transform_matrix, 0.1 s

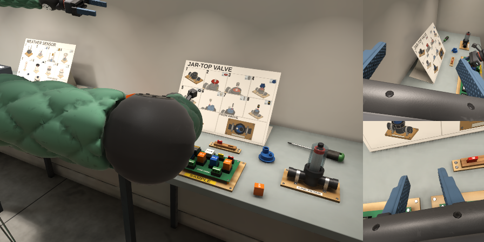R 807 -338 99, 68 30 -67, 40 -92 0, 45. L 745 154 482, 63 -76 -16, -77 -60 -21, 110. Base. Camera 137 -977 577, 62 64 -44, 72 -69 1
right matrix: 0.611 0.397 0.685 0.807 0.264 -0.918 0.296 -0.338 0.746 0.000 -0.666 0.099; gripper: 0.045
left matrix: -0.065 -0.772 0.632 0.745 -0.255 -0.600 -0.758 0.154 0.965 -0.211 -0.158 0.482; gripper: 0.110
base: 0.000 0.000 0.000

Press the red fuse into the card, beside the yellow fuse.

right matrix: 0.618 0.421 0.664 0.847 0.285 -0.907 0.310 -0.376 0.732 -0.002 -0.681 0.099
left matrix: -0.066 -0.772 0.632 0.744 -0.254 -0.600 -0.759 0.154 0.965 -0.210 -0.156 0.482
